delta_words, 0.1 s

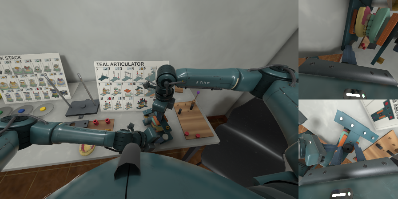R 55 411 298, 0 100 0, 43 0 90, 36. L 53 506 221, 68 67 30, 61 -74 26, 0. Base. Head -8 46. Camera 535, 0 72 69, 100 0 0

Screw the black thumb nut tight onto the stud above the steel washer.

R right 0 ccw 1 L down 2 tipaway 0 B500500500
